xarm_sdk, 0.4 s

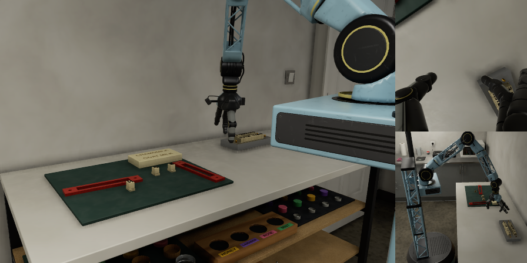R 661 -316 104, 4 -4 -100, 73 -68 6, 102, tips 0 -68 176, 30 125 157, 0 57 178, -30 124 157. Base. Camera -106 765 395, 64 -74 -21, -75 -66 2
arm.set_servo_cartesian([661.2, -316.1, 103.9, 176.7, 0.2, 46.8])
arm.set_gripper_position(569)
arm.move_thumb(0.0, -68.2, 175.8)
arm.move_index(30.3, 124.8, 156.8)
arm.move_middle(0.0, 57.0, 178.2)
arm.move_ring(-30.3, 124.2, 157.1)
base.move(0.0, 0.0, 0.0)

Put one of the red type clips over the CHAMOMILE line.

arm.set_servo_cartesian([635.5, -190.1, 87.2, 178.4, 0.4, 21.4])
arm.set_gripper_position(397)
arm.move_thumb(0.0, -54.5, 176.0)
arm.move_index(30.3, 124.7, 156.9)
arm.move_middle(0.0, 38.4, 166.2)
arm.move_ring(-30.3, 124.1, 157.2)
